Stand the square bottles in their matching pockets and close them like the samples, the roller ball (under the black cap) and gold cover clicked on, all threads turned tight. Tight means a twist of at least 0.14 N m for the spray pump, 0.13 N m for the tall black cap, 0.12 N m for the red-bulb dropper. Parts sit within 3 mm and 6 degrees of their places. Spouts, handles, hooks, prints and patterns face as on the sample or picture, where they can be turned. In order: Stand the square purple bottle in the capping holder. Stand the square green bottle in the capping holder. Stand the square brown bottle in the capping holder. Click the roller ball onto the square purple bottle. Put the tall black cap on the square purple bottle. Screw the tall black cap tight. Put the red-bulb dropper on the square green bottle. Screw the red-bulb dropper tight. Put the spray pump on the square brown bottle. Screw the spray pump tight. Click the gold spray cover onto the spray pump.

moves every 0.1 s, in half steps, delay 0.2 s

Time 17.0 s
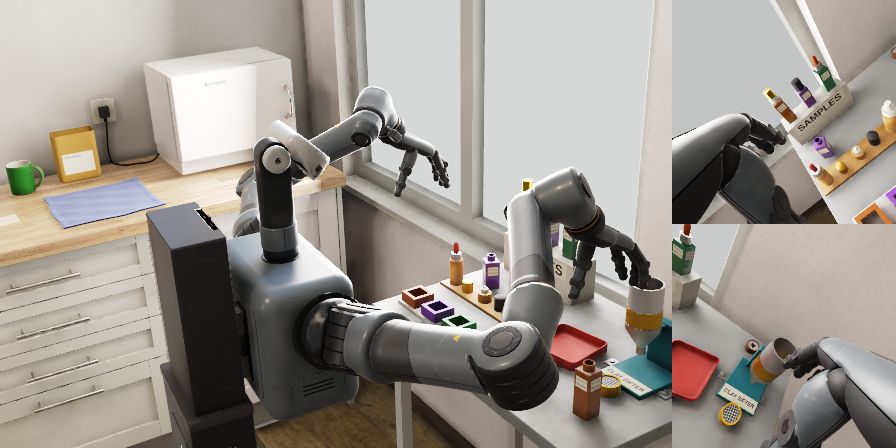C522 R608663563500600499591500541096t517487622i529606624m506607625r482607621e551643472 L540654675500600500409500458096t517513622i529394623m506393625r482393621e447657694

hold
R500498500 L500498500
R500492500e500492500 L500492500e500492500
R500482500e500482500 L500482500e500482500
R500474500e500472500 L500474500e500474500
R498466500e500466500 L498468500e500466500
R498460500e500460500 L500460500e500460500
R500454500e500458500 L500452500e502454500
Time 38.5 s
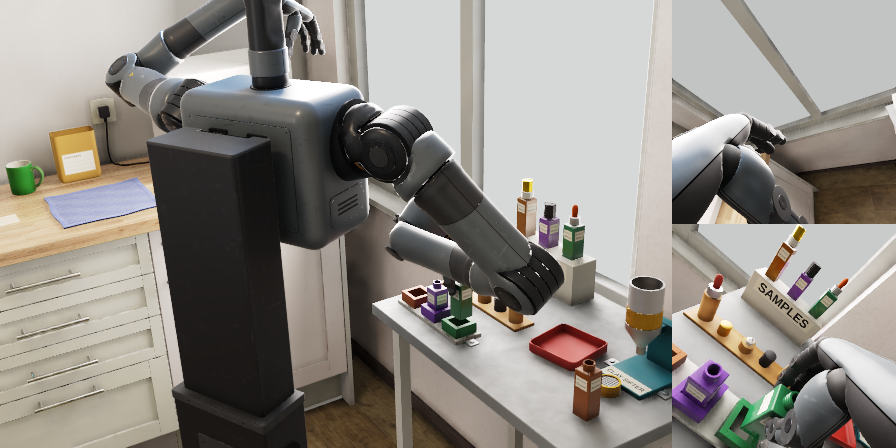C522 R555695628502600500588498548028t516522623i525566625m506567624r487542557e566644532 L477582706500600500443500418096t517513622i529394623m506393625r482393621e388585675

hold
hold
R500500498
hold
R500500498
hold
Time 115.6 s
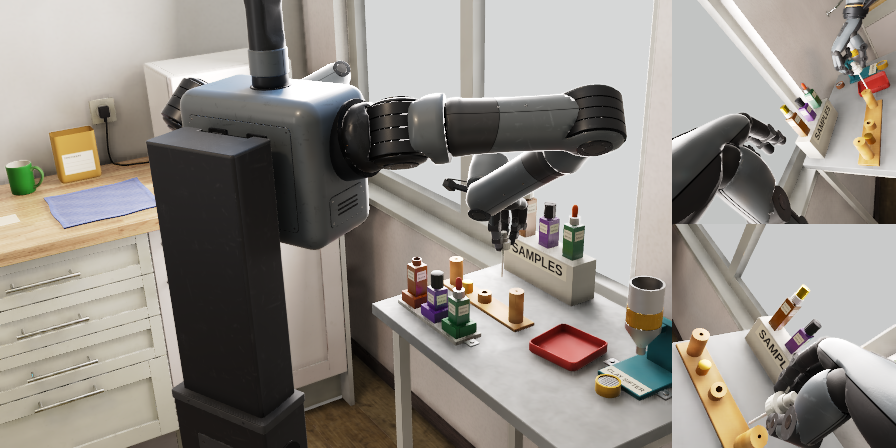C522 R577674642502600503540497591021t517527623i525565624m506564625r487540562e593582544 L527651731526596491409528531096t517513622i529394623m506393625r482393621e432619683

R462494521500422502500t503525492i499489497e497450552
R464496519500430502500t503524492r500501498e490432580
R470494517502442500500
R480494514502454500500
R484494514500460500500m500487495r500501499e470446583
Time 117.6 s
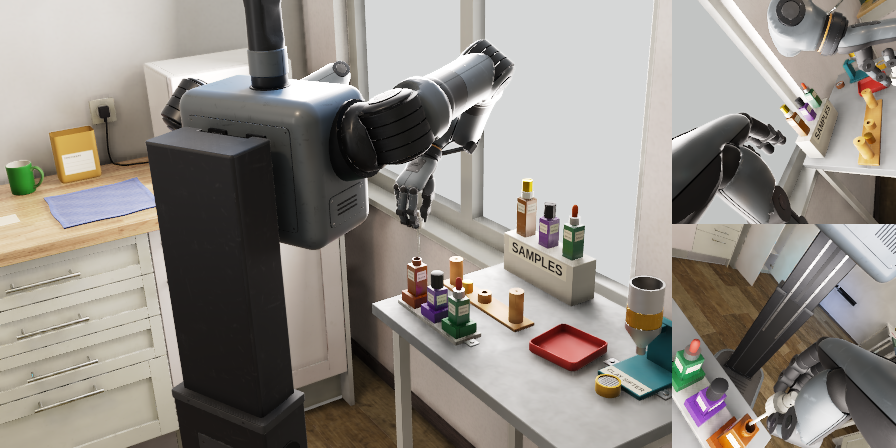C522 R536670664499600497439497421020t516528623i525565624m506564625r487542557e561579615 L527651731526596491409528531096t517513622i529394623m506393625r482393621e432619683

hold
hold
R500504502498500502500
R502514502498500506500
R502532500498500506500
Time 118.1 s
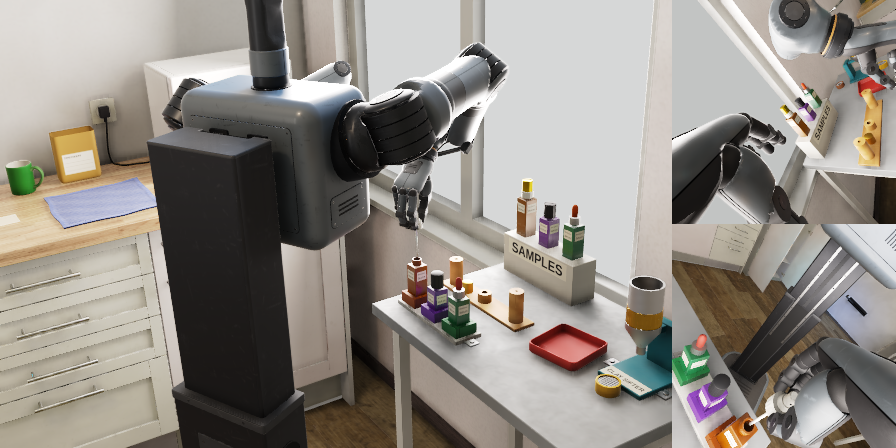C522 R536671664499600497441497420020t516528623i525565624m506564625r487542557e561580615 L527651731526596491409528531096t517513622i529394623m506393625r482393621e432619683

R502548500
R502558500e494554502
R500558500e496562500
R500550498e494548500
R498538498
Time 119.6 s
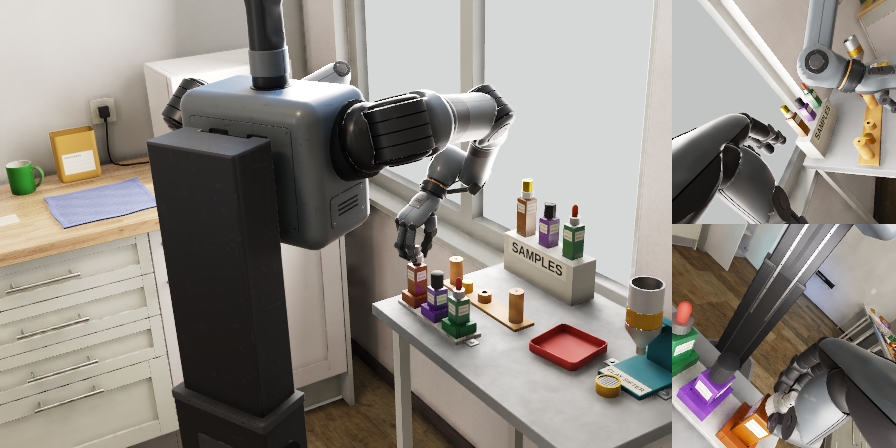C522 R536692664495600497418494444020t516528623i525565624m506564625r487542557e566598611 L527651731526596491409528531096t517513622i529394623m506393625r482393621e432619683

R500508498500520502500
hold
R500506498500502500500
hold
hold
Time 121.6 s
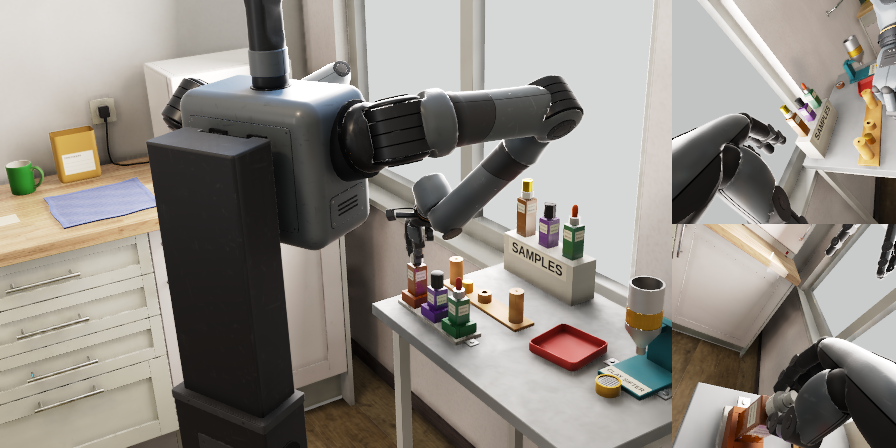C522 R535692664500600506512494599020t517528623i525565624m506564624r486543557e585593588 L527651731526596491409528531096t517513622i529394623m506393625r482393621e432619683

R496502500498606498500e451560555
R496504502498606498500
R496502502498606498500m500487495e439566547
R498502502498604500500
R498502502500598500500e441556531
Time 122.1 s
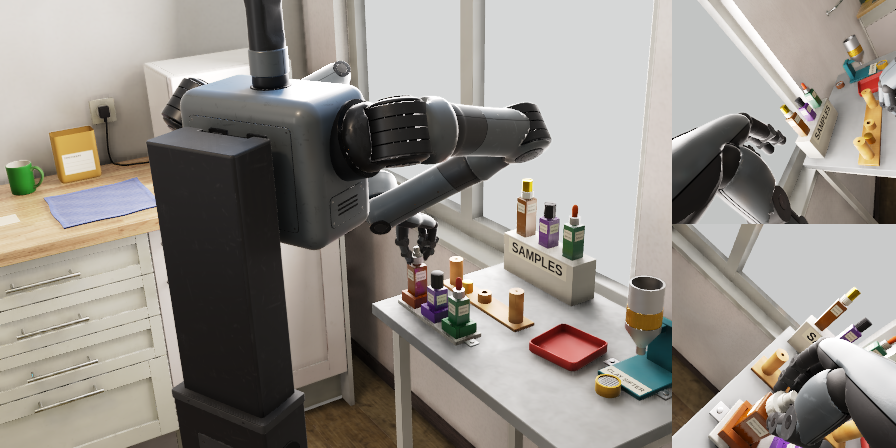C522 R536692664504600502590495543020t517528623i525565624m506564624r486543557e573609601 L527651731526596491409528531096t517513622i529394623m506393625r482393621e432619683

R498502500498584498500
R498502500498566498500
R498502500498542500500
hold
hold
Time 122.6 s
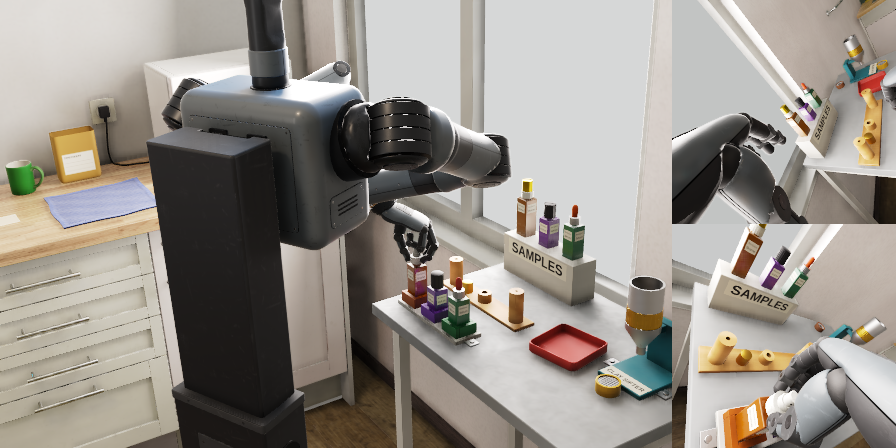C522 R536692664505600497594494466020t517528623i525565624m506564624r486543557e561620606 L527651731526596491409528531096t517513622i529394623m506393625r482393621e432619683

Rt502517495i499492498m500491496
R500500502t500505499i500498499m500497499
Rt500499500i500501500m500501500
R498500500t500499500i500501500m500501500
R498500500502490500500t500499500i500502500m500502500
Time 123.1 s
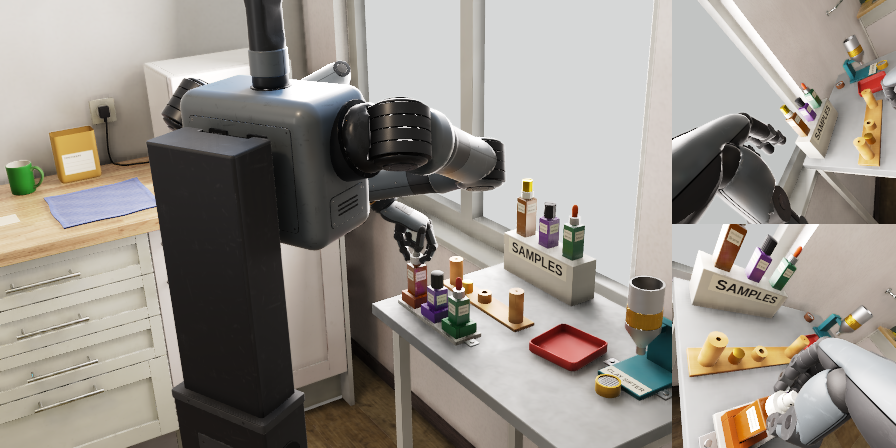C522 R536692664505600497594494465023t517527623i525566624m506565624r486543557e561620606 L527651731526596491409528531096t517513622i529394623m506393625r482393621e432619683

R500500500502476500500t500498500i500502500m500502500
R500500498500458500500t500494500i501506500m500507500r500499502e526474494
R502500498500440500500t500494500i501507500m500508500r500499505
R502498498500420500500i500505500m500506500r500498506
R502500496500404502500i500501500m500502500r500498506e557442471
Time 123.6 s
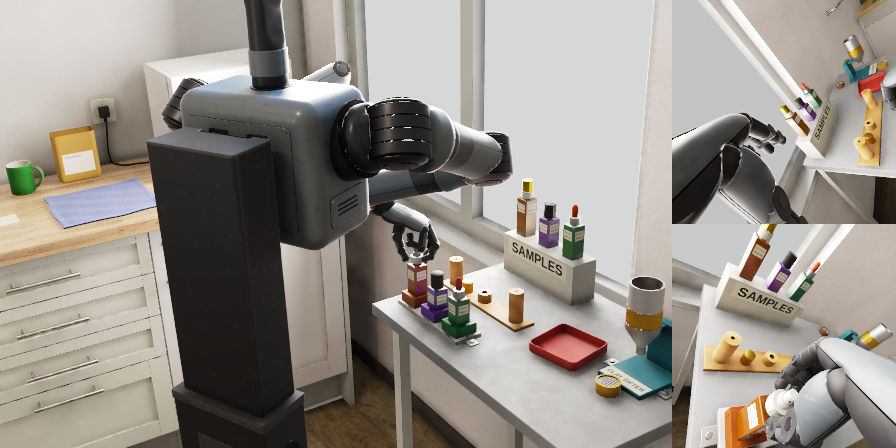C522 R535692664505600499600495495034t517522623i526573625m506572624r487542559e566615604 L527651731526596491409528531096t517513622i529394623m506393625r482393621e432619683

R502500496500398502500r500499505
R502498498502398502500e555438457
R500498498502396502500
R502500500500396502500r500500501e545442449
R502500500500396502500
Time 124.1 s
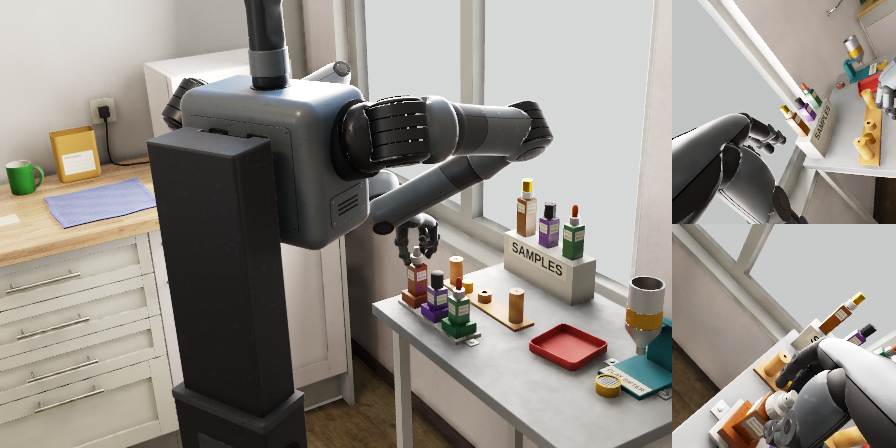C522 R535692664503600504554495584038t517520623i526574624m506574624r487540566e581599594 L527651731526596491409528531096t517513622i529394623m506393625r482393621e432619683

R502498502500396502500e527450459
R502498502500396502500
R502498502500396502500
R504500502500396502500
R504500502500396502500
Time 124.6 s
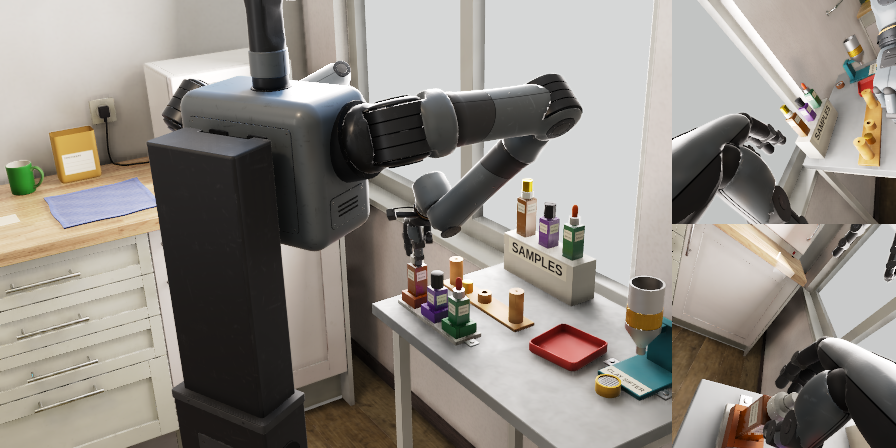C522 R535692664499600504459496591038t517520623i526574624m506574624r487540567e587588585 L527651731526596491409528531096t517513622i529394623m506393625r482393621e432619683

R502498502500396502500
R502498504500398502500
R500500504500396500500
R500500504500398500500
R500498506498406500500
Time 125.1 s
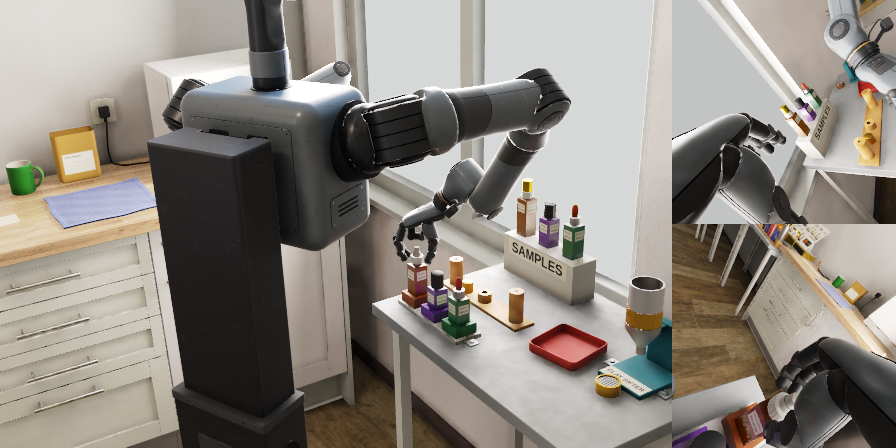C522 R536692663496600501403496526038t517520623i526574624m506574624r487540567e581589596 L527651731526596491409528531096t517513622i529394623m506393625r482393621e432619683

R498498506498416500500
R498498506500434500500
R498498504500454500500
R498498502500476500500
R498498502500492500500
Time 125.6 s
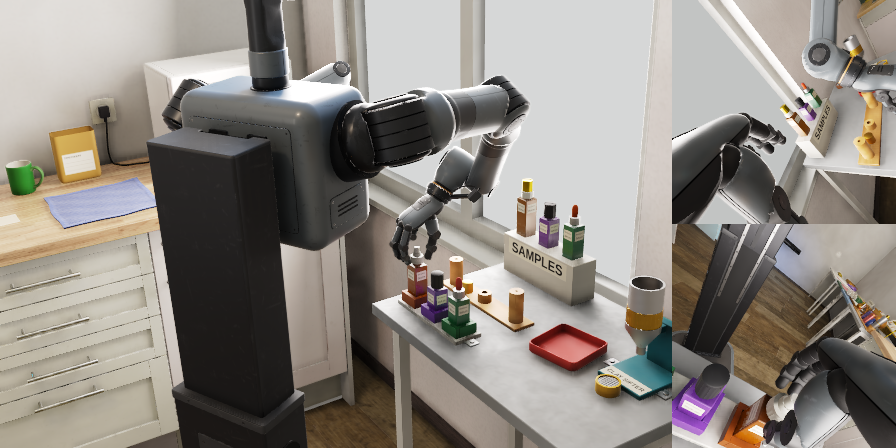C522 R536692664496600498410496457038t517520623i526574624m506574624r487540567e568594609 L527651731526596491409528531096t517513622i529394623m506393625r482393621e432619683

hold
hold
R500502502500502498500t500502500i500498500m500498500
Rt500505500i500496500m500496500
R500502500500500498500i500496500m500496500
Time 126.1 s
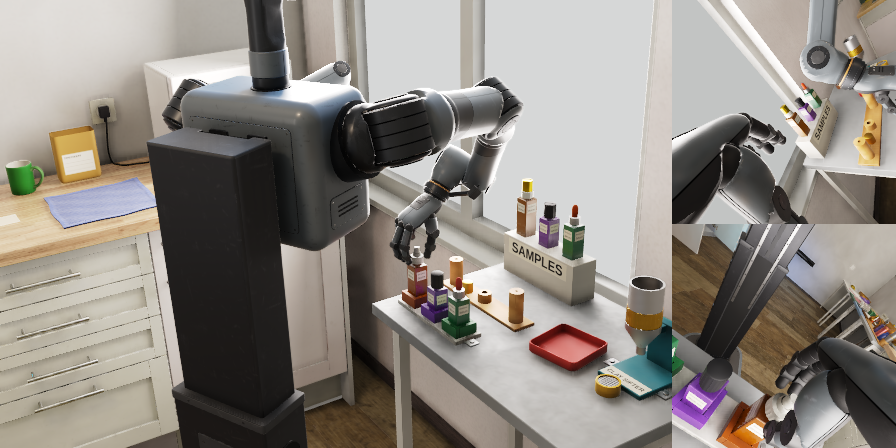C522 R536692664497600498411496454037t517520623i526573624m506574624r487540567e567595610 L527651731526596491409528531096t517513622i529394623m506393625r482393621e432619683

Rt500504500i500496500m500496500
Rt500504500i500496500m500496500
R500500500500504500500i500496500m500496500
R500500500500522500500t500504500i500496500m500496500
R498500500500544500500t500499500i500501500m500496500
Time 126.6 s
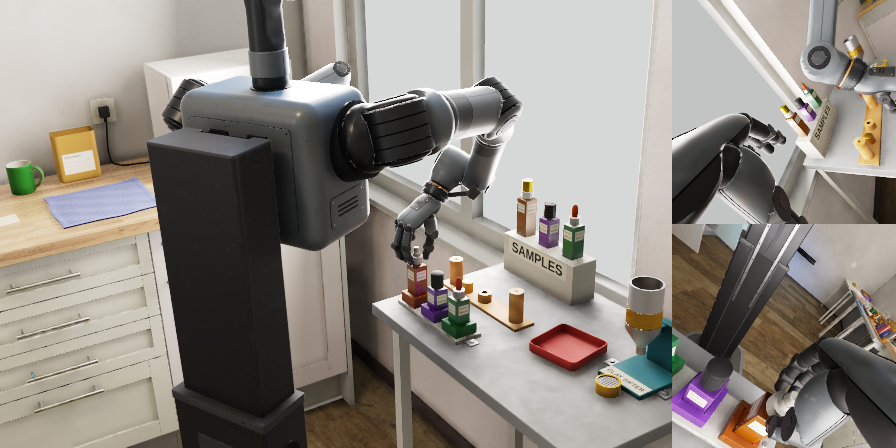C522 R536692664498600498410497457024t517526624i525567625m506567624r487540567e567595610 L527651731526596491409528531096t517513622i529394623m506393625r482393621e432619683

R500500498500568500500i500501500m500496500
R500500498500586500500t501509498i500495499m500497499r500500499
R500500498502598502500t502521494i499490497m500494497r500500497
R500500498502604502500t503528491i499487496m500490495
R500500500500606500500t503525491r500500497
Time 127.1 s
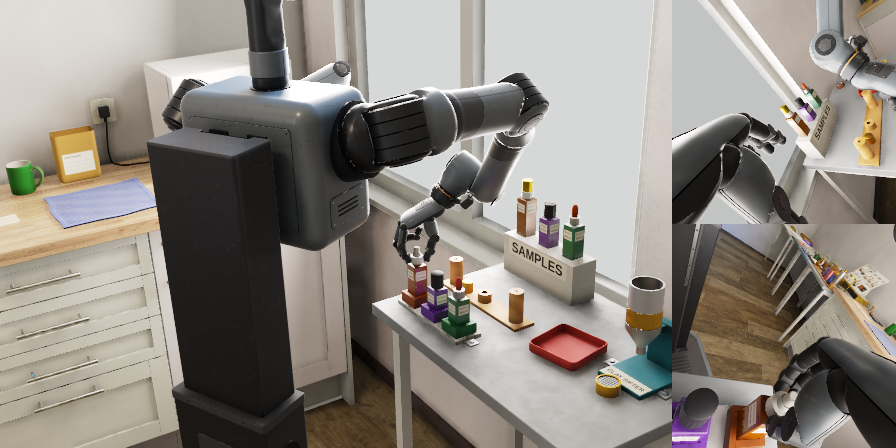C522 R536693664497600500402497520021t517527623i525566624m506564624r487540565e580590597 L527651731526596491409528531096t517513622i529394623m506393625r482393621e432619683

R498500500500608500500t503524492i499487497m500489496r500500497
R496498500500608500500i499487496r500500497
R498498500500606500500r500500497
R500500500500606500500
R500502500500608500500m500489495r500501497
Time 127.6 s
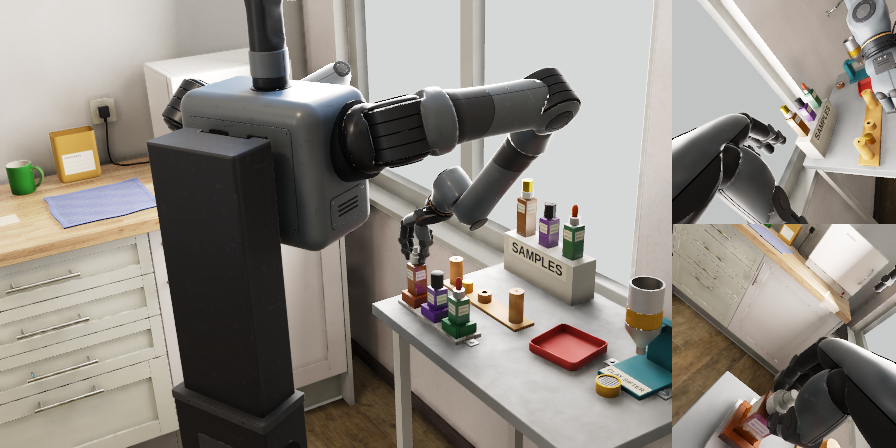C522 R536692664498600502475497597020t516528623i525565625m506564624r487540560e586587587 L527651731526596491409528531096t517513622i529394623m506393625r482393621e432619683

R498500500500608498500
R498500500500608498500e473546541
R498500500500606498500r500501499
R498500500500606498500e455554551
R498502500498608498500
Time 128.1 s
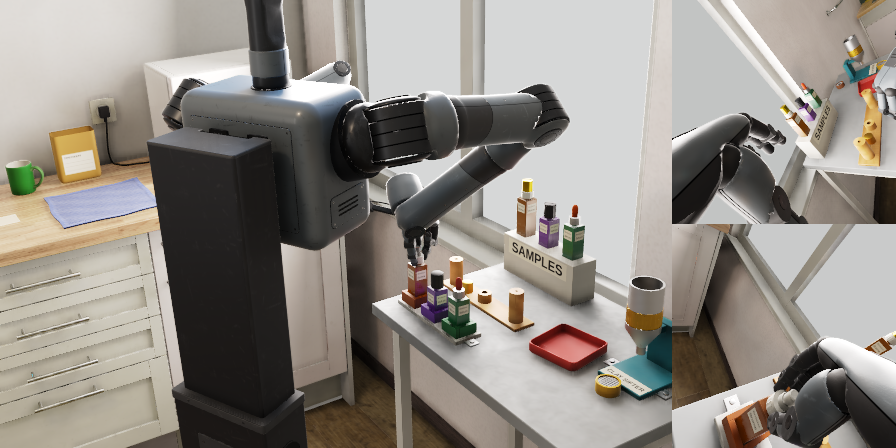C522 R536692664500600503561497579020t516528623i525565624m506564624r487541558e581597594 L527651731526596491409528531096t517513622i529394623m506393625r482393621e432618683

R498500502498606498500e445562543
R496500500498602500500
R496500500498594500500e447550529
R498500500498578498500
R498500500500556498500
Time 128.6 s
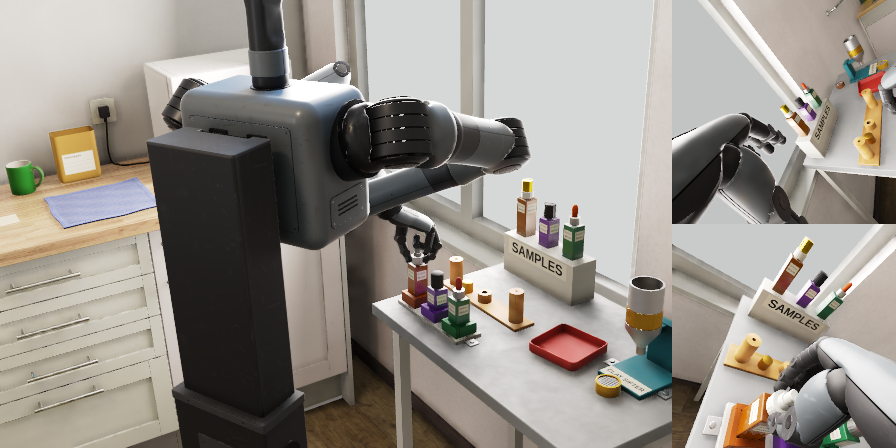C522 R536692664502600501600498494020t516528623i525565624m506564624r487542557e568613604 L527651731526596491409528531096t517513622i529394623m506393625r482393621e432619683

R498500498500530500500
hold
hold
R500498500500500500500t502519494i499490497m500492497r500501499
R500496502t501506499i500497499m500497499r500500499
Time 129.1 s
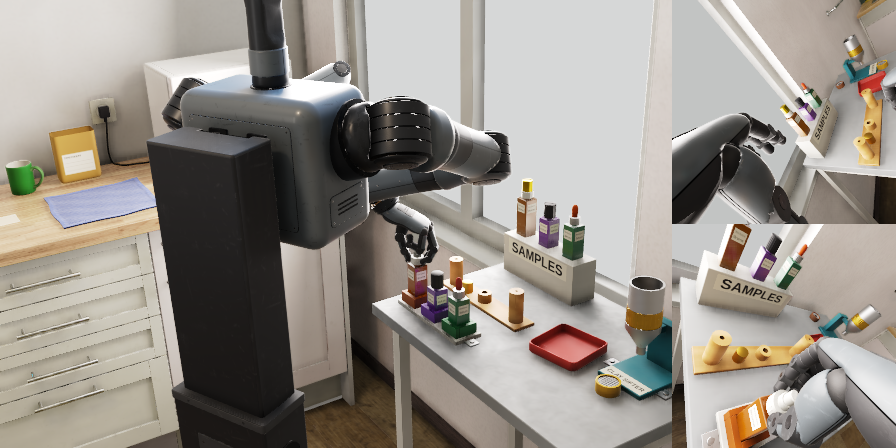C522 R536692664503600500595497468020t516528623i525565624m506564624r487542557e563617606 L527651731526596491409528531096t517513622i529394623m506393625r482393621e432619683

Rt500499500i500501500m500501500r500499500
R498498500500498500500t500499500i500501500m500501500r500499501
R498498498500490500500t500499500i500502500m500502500
R500498498500476500500t500498500i500502500m500502500
R500498500500456500500t500495500i501505500m500506500r500500501e524476494
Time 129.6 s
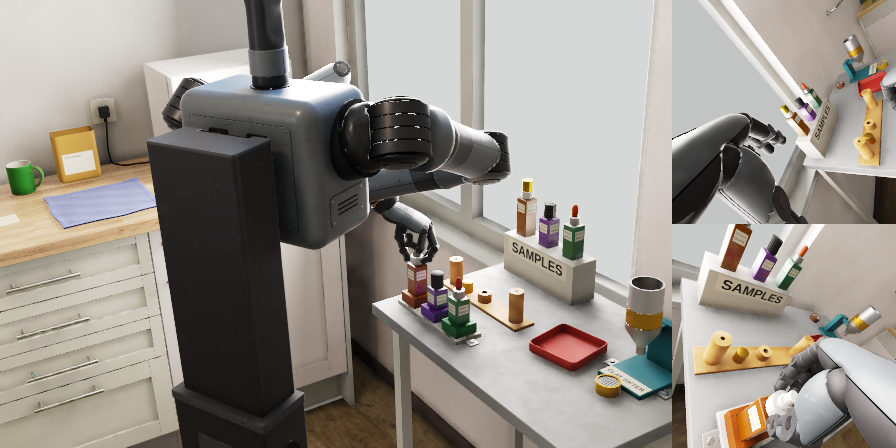C522 R536692664503600500596497471025t516526623i525567625m506566624r487542557e564616606 L527651731526596491409528531096t517513622i529394623m506393625r482393621e432619683

R500500500500438500500t500494500i501506500m500506500r500499505
R500500498500418500500i500504500m500505500r500499505e544456479
R502500498500402500500r500499506
R502500498502394500500t501500500r500500505e553440463
R500500498502392500500
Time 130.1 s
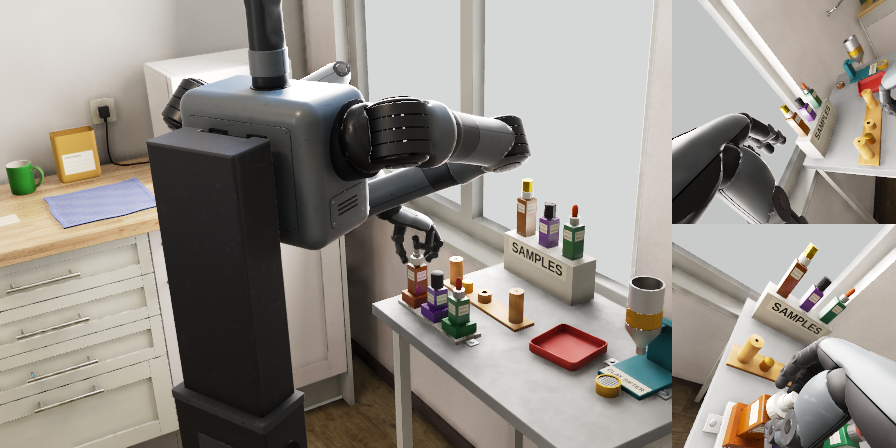C522 R536692664503600501594497535037t516520623i526573625m506573624r487540563e573607601 L527651731526596491409528531096t517513622i529394623m506393625r482393621e432619683

R500498498500394500500r500500502e547440453
R500500498500394500500e541444451
R500500500502394502500e533452453
R502500500502392502500
R502498500500392502500
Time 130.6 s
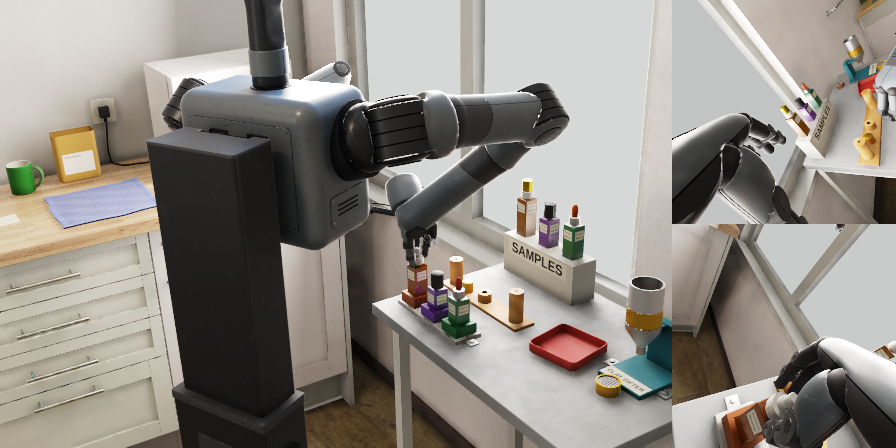C522 R536692664501600504520496598037t517520623i526573625m506573624r487540566e585591589 L527651731526596491409528531096t517513622i529394623m506393625r482393621e432619683

R502500500500392502500
R502500500500394502500
R502500500500394502500
R502498502500394502500e479518540
R502498504500394502500
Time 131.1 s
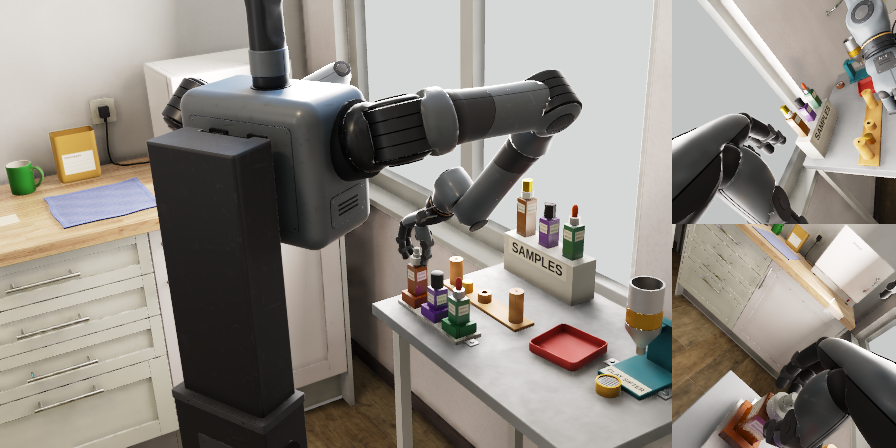C522 R536692663497600502421496561037t517520623i526573625m506573624r487540566e586588588 L527651731526596491409528531096t517513622i529394623m506393625r482393621e432619683

R502500502500392500500
R500500504500394500500
R498498504498402500500
R498498504498414500500
R498498504500432500500
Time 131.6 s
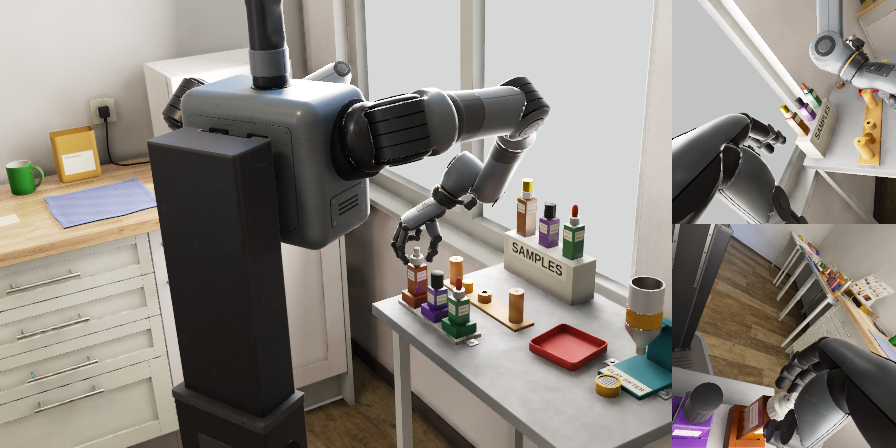C522 R536693663496600499405496470037t517520623i526573625m506573624r487540566e573594605 L527651731526596491409528531096t517513622i529394623m506393625r482393621e432619683

R498498502500452500500
R498498502500474498500
hold
R500500500
hold
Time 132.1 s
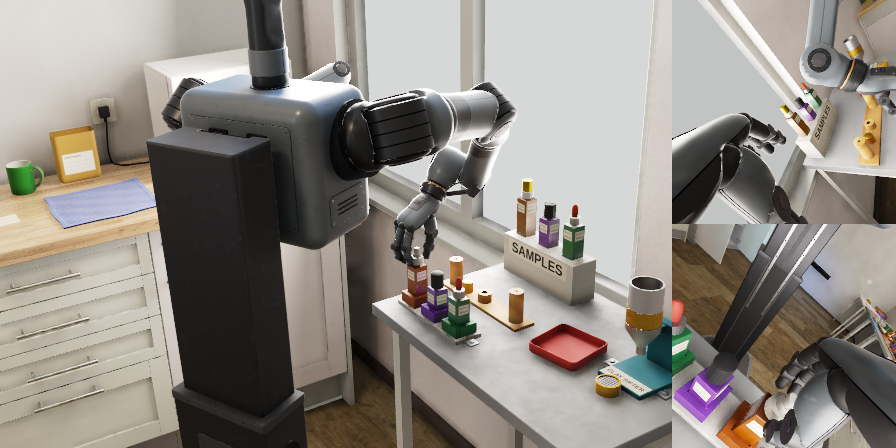C522 R536692664497600498418496442037t517520623i526573625m506573624r487540566e565597612 L527651731526596491409528531096t517513622i529394623m506393625r482393621e432619683

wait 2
R498502500t500505500i500495500m500495500
hold
R500502500i500495500m500495500
Rt500504500i500495500m500495500
Rt500504500i500495500m500495500
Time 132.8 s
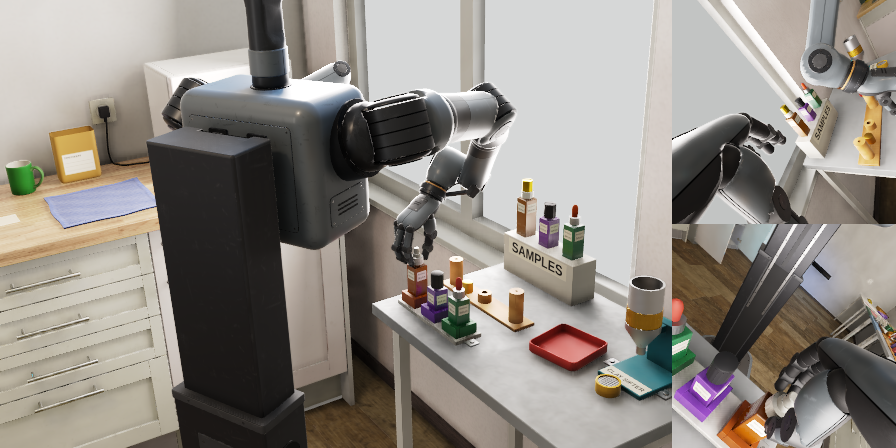C522 R536693664497600498418496443027t517525623i525568625m506568624r487540566e564597612 L527651731526596491409528531096t517513622i529394623m506393625r482393621e432619683

R498500500500504498500t500501500i500495500m500495500
R498500500500522498500i500499500m500499500
R500500498500546500500t501511497i500496498m500497498r500500499
R502502498500572502500t502522494i499492497m500493497r500500497e553478455
R502502498500592500500t503527491i499488496m500489495
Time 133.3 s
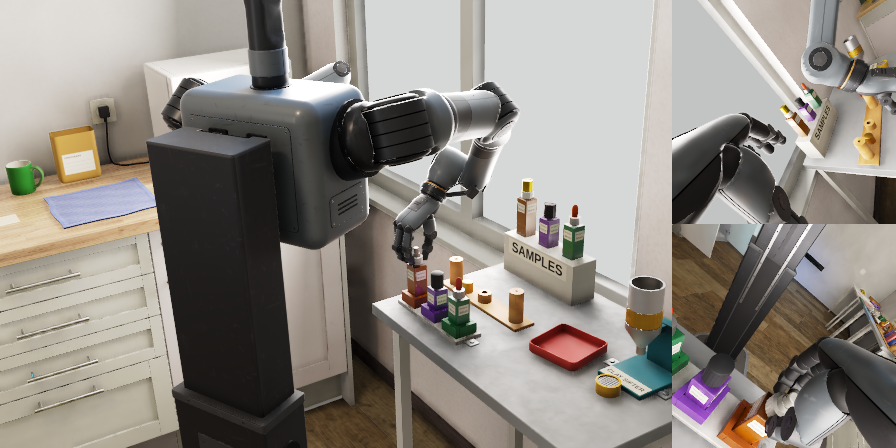C522 R536693664498600498409497458023t517525624i525565625m506565625r487540566e568596609 L527651731527596491409528531096t517513622i529394623m506393625r482393621e432619683

R502500498500606500500r500500497
R500500498500612502500i499487496m500488495r500500497
R498498500500614502500r500500497
R498498500500614500500r500500497
R498500500500614500500
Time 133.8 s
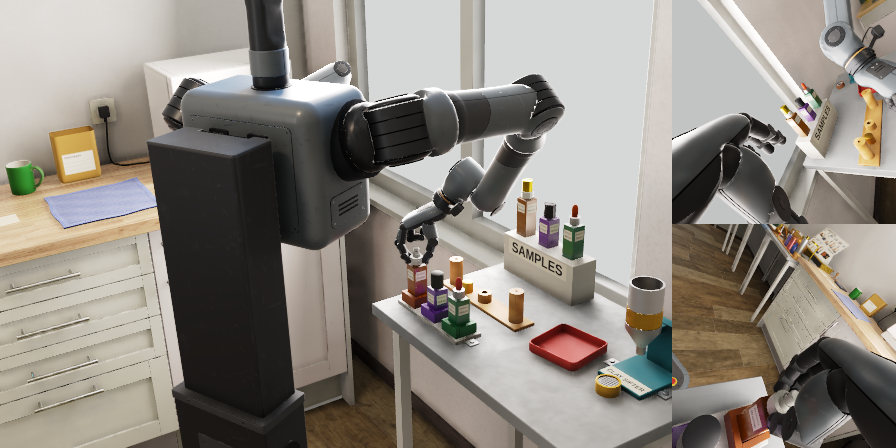C522 R536693664497600500420497560020t516528623i525565624m506564624r487540561e584590591 L527651731526596491409528531096t517513622i529394623m506393625r482393621e432619683

R498498500502616500500r500501497
R498498500502614500500
R498500500500614500500
R498500500498614498500r500501499e479532536
R500500500498614498500e465540553
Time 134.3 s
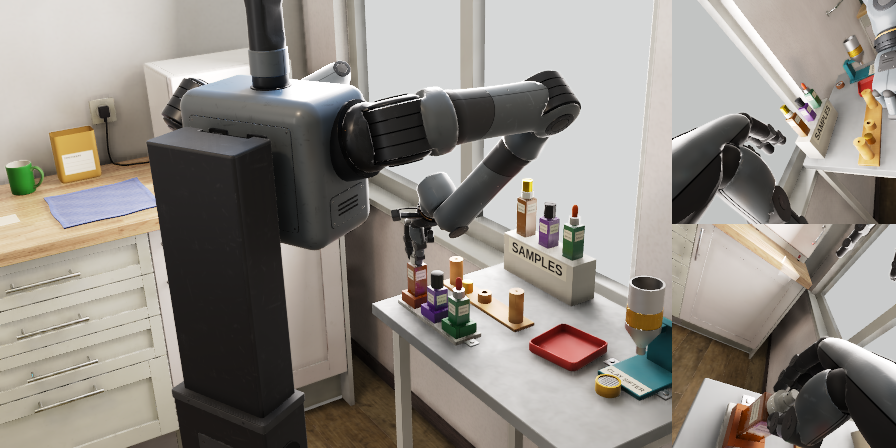C522 R536693664498600503516497599020t516528623i525565624m506564624r487541558e586590588 L527651731526596491409528531096t517513622i529394623m506393625r482393621e432619683

R498500502500614498500
R496500500500612498500e451560553
R498500498498600498500
R498500500498582498500
R498500500498560498500e466532525
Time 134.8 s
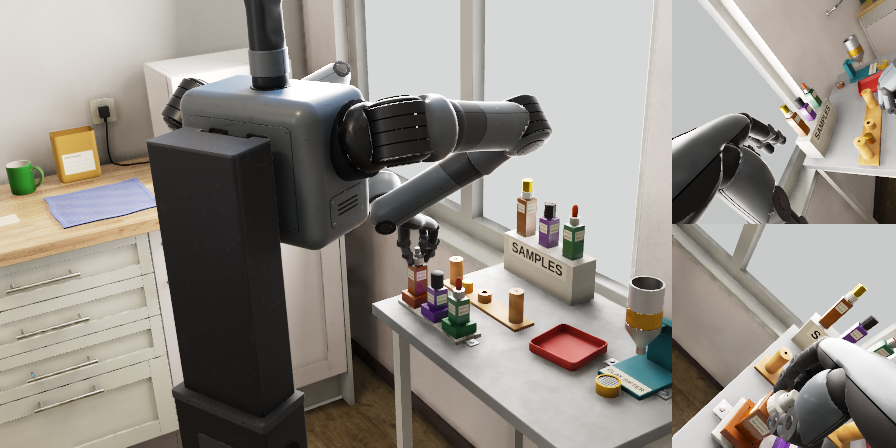C522 R536693664501600502592498540020t515528623i525564624m506565624r487542557e575603600 L527651731526596491409528531096t517513622i529394623m506393625r482393621e432619683

R498500498498540498500t507524492r500501499
R500500498500520500500
Rt511524492m500487495
R500498498500502500500
Rt512525492i499490497
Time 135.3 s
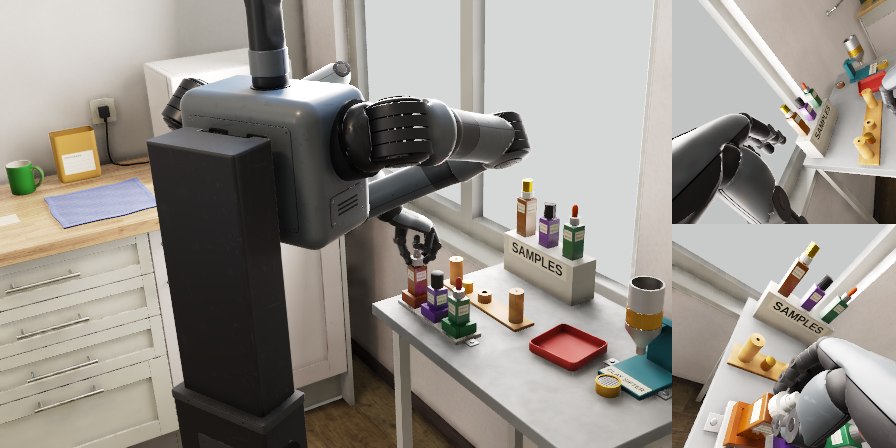C522 R536693664502600501599497517019t511528623i525563624m506565624r486543556e571608603 L527651731526596491409528531096t517513622i529394623m506393625r482393621e432619683

Rt510519495i499492498m500490497
Rt503507499i500497499m500496499
R500496498t500499500i500501500m500501500
Rt500499500
Rt501499500i500502500m500502500
R500498500t501499500i500503500m500502500
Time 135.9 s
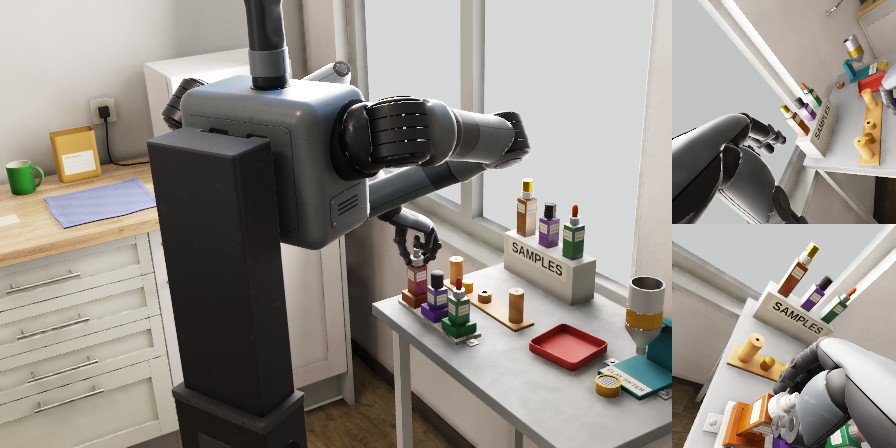C522 R536693664503600501599497517023t510526623i525563624m506567625r486543556e571608604 L527651731526596491409528531096t517513622i529394623m506393625r482393621e432619683

R500496500t502495500i501507500m500505500r500499502
R500478500t504489500i501514500m500510499r500499505
R500456500t505490500m500510499r500499505
R508434502500498500500m500507500r500499505
R520428506500494500500r500499505e524454490
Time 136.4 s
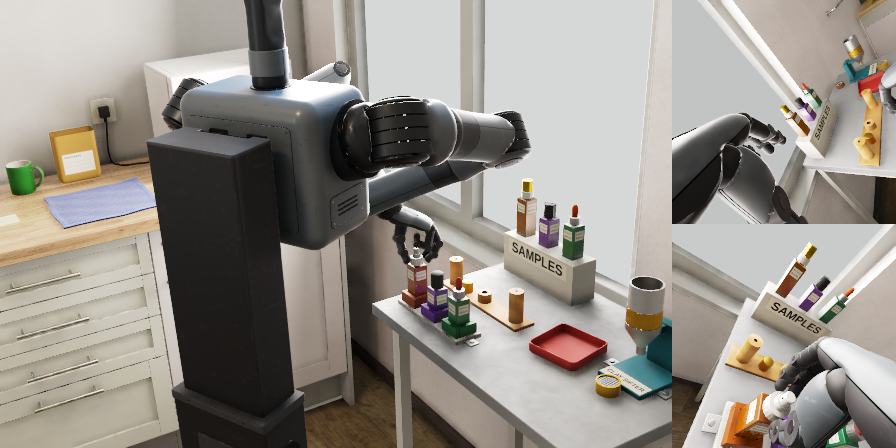C522 R536689664502600501599497516040t513518623i526574624m506575624r487542559e572606603 L527651731526596491409528531096t517513622i529394623m506393625r482393621e432619683

R548462517500486498500i500501501r500499504e528458481
R575506527500476498500t501500500r500499503e529476471
R585540528498474500500e525492470
R583556526500474500500r500500501e518504476
R574570523500476498500
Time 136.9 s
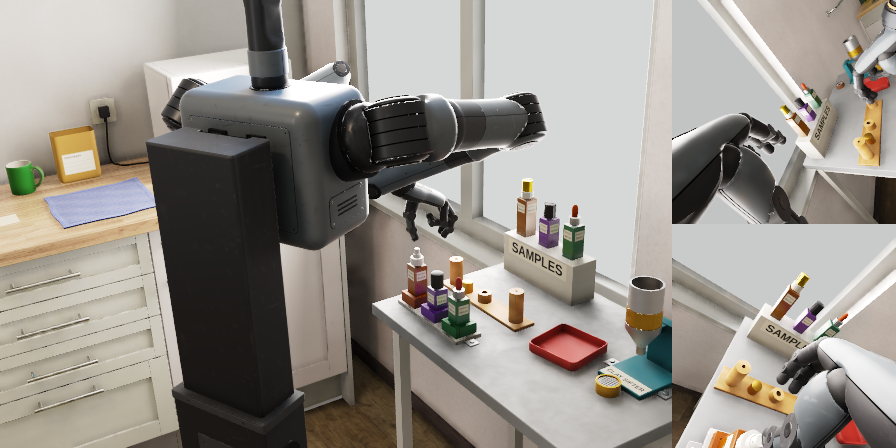C522 R548681668503600501596497529049t516514623i527580625m506579625r487540566e579598597 L527651731526596491409528531096t517513622i529394623m506393625r482393621e432619683

R562576521500480498500
R544580515502486500500
R528580509502490500500e488540500
R514566504e484532508
R506546500
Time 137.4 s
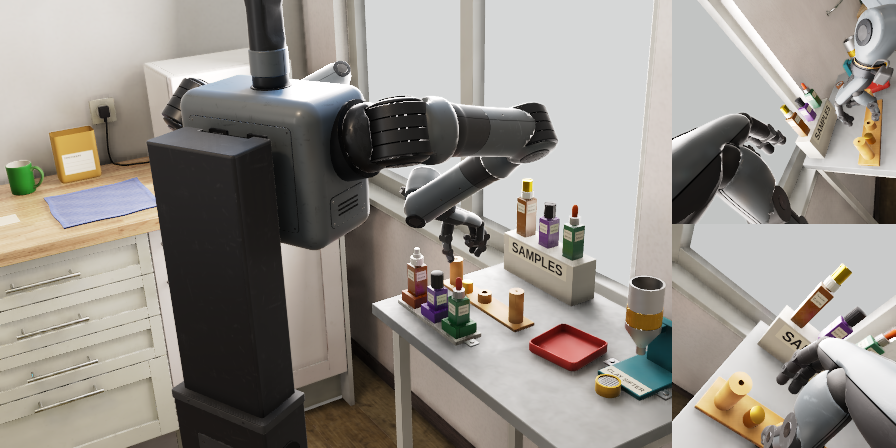C522 R565703674504600501588496546049t517514623i527580625m506579625r487540566e579606595 L527651731526596491409528531096t517513622i529394623m506393625r482393621e432619683

R500524500
hold
hold
hold
hold
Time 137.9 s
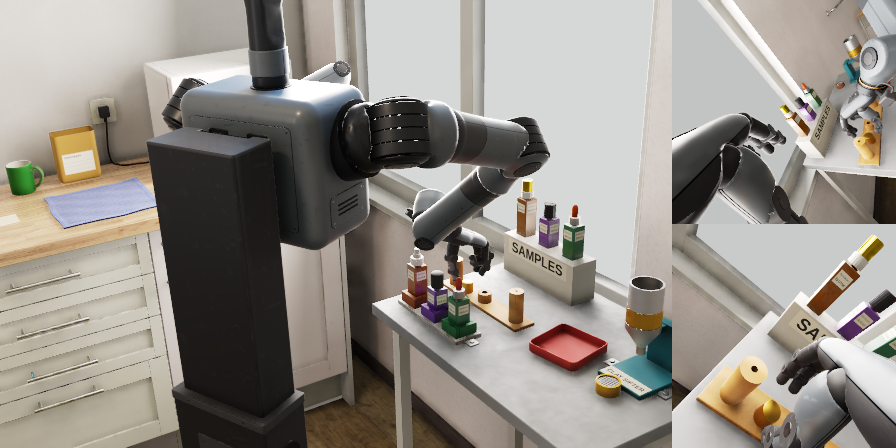C522 R566709674504600501588496547049t517514623i527580625m506579625r487540566e577609596 L527651731526596491409528531096t517513622i529394623m506393625r482393621e432619683

hold
hold
R502500498
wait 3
R500514500t500505501i500495500m500495500
R500530502
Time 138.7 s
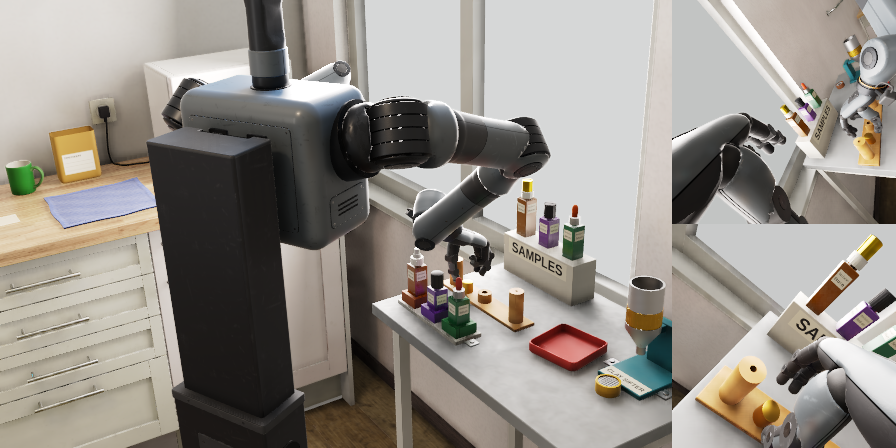C522 R566709674504600501588496547049t517514623i527580625m506579625r487540566e577609595 L527651731526596491409528531096t517513622i529394623m506393625r482393621e432619683

R498534500i499494499m500495500
R500528500t500504500i499493500m500495500
R500514500t500504500m500495500
Rt500505500i500495500m500495500
Rt500505500i499494500m500495500
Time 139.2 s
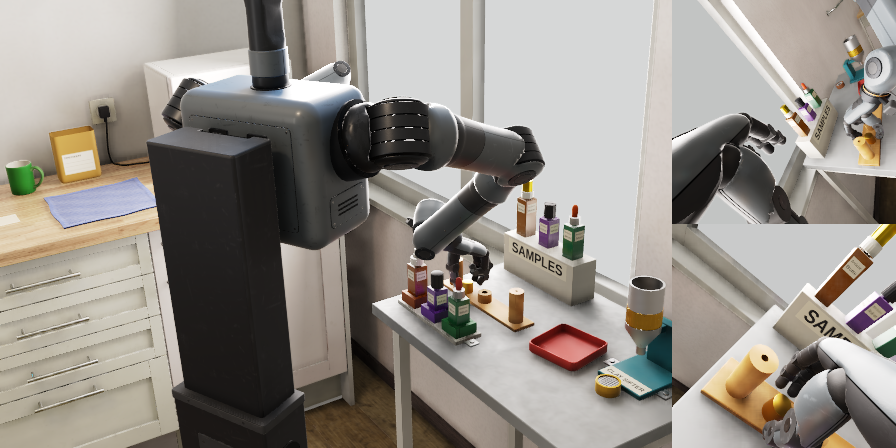C522 R566716674504600501588496547035t517520624i526571625m506572625r487540566e574614596 L527651731526596491409528531096t517513622i529394623m506393625r482393621e432619683

Rt500505500i499494500m500495500
R500500500t500505500i499494500m500495500
Rt500505500i499493500m500495500
Rt500501500i500498500m500495500
R500496500i500499499m500495500
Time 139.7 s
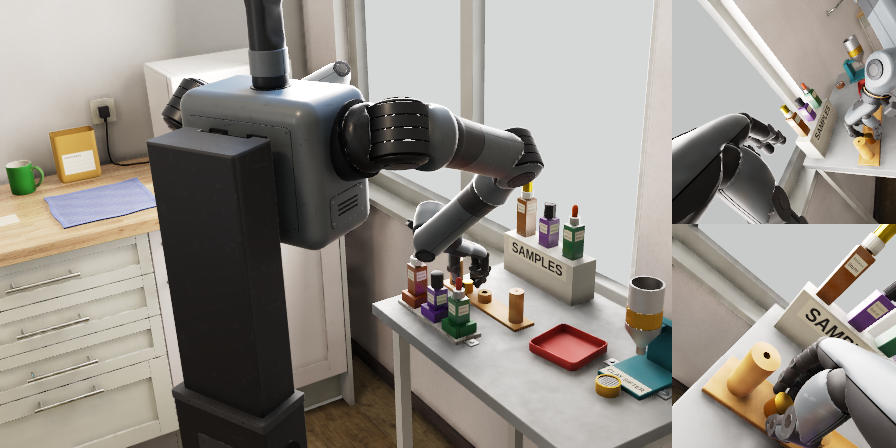C522 R566716674504600501588496547020t517527624i525563625m506564625r487540566e574614596 L527651731526596491409528531096t517513622i529394623m506393625r482393621e432619683

R498478498t501507498i499494498m500498499
R498454498t501518495i499490497m500496497r500500498e516466500
R490432496t502523493i499488496m500493496r500500497
R480418494t502521494
R464414489t503521494i499487496m500492497r500500497e520454492
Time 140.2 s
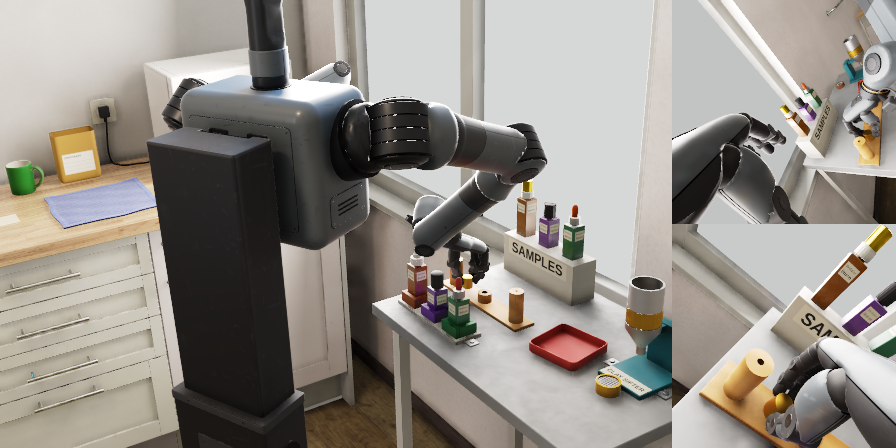C522 R565707674504600502588496547017t516529624i525562625m506562624r487541565e578608595 L527651731526596491409528531096t517513622i529394623m506393625r482393621e432619683

R448418483t503523492i499486495m500491496r500500497e512454500
R432428477t503526491i499485495m500489496e504464506
R421438473t504527490i499484494m500489495r500500497e498476510
R417448472e492484516
R421456473r500501497
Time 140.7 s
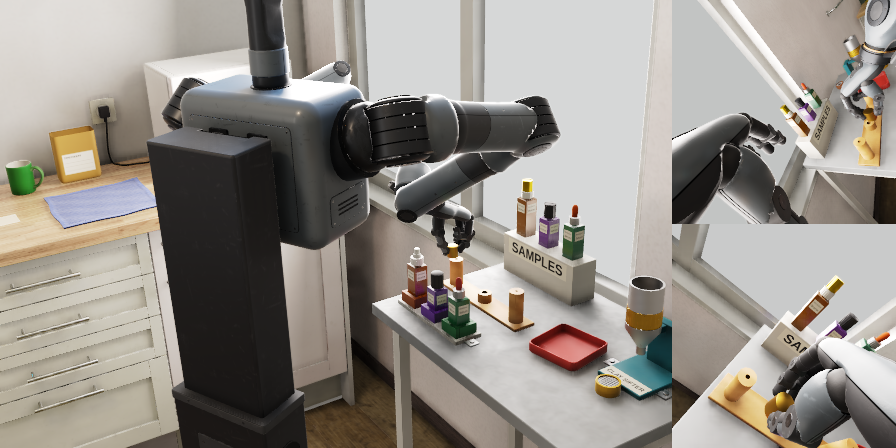C522 R550686669504600502588496547016t516529623i525561625m506561624r487541561e580598595 L527651731526596491409528531096t517513622i529394623m506393625r482393621e432619683

R440474481
R458492487
R478500492t503523492i499485495m500490496r500501498
Rt503519494i499488496m500492497
Rr500501499 L500500500
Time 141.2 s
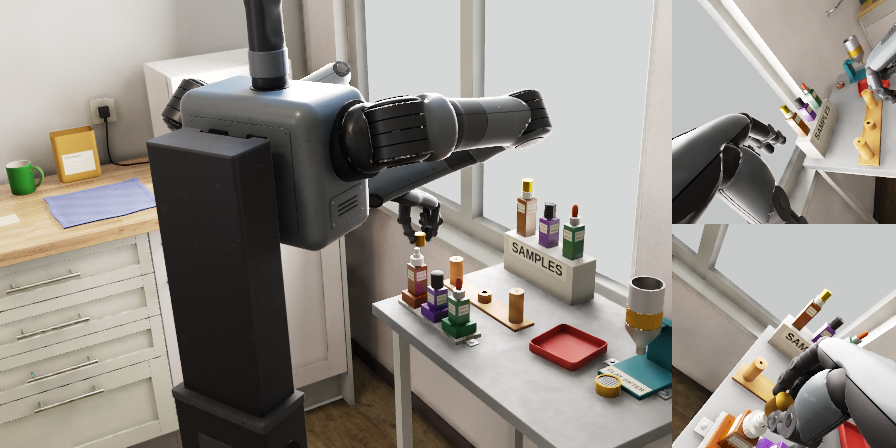C522 R536680664504600502588496547016t516529623i525561625m506561624r487542558e578598599 L527651731526596491409528531096t517513622i529394623m506393625r482393621e432619683

hold
R500502500t502521493i499486495m500491496
R498508500502500500500t502523492i499485495
R498514500504500500500m500490495
R500518498t503523492
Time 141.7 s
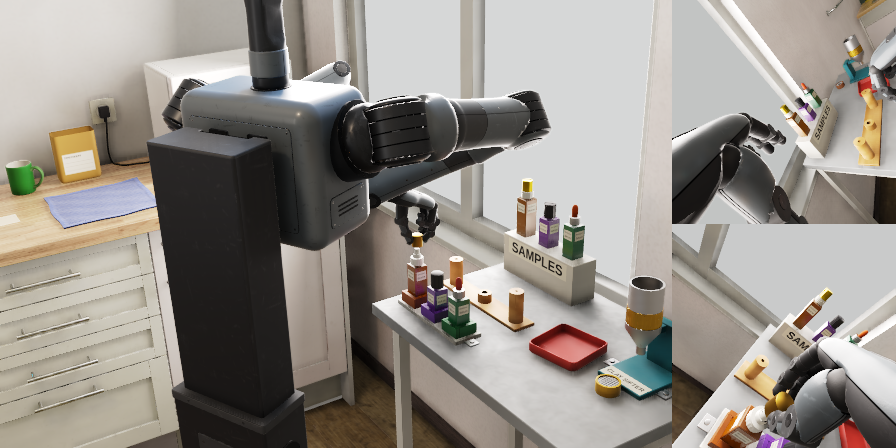C522 R536680664504600502588496547016t517529623i525562625m506561624r486543556e578598599 L527651731526596491409528531096t517513622i529394623m506393625r482393621e432619683

R500522498
R500522500m500490496
R500520500
R500518500e496506502
R500516500e498500502
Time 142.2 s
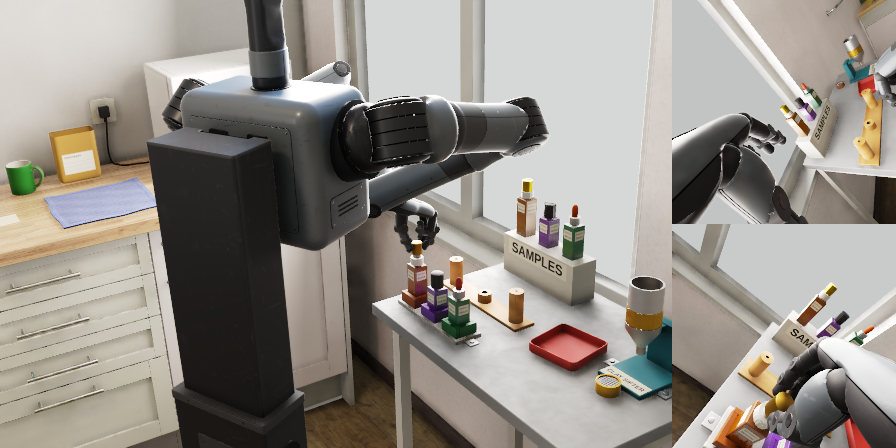C522 R536685664504600503588495547016t516529623i525561625m506561624r486543556e577602599 L527651731526596491409528531096t517513622i529394623m506393625r482393621e432619683

R500518498t504525491
R502524498t504528490i499483494m500488495
R502530498t504531488i498482493m500487494
R502536500498500502500t504532487i498481493m500486494
R502538498
